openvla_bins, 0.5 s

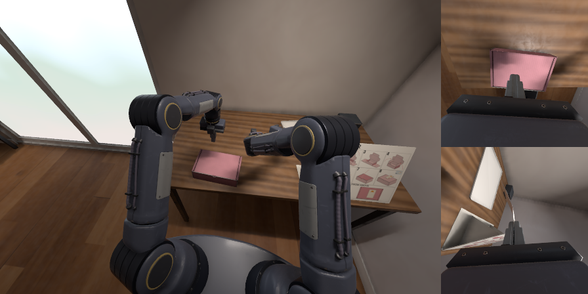R 313 -55 736, 83 -22 51, 7 -87 -49, 0. L -36 -40 811, 0 65 76, 98 16 -14, 0. Base. Head 11 49. Camera 805, 0 -65 -76

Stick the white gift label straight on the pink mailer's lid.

128 128 128 128 128 128 1 128 128 128 128 128 128 0 112 158 123 128 128
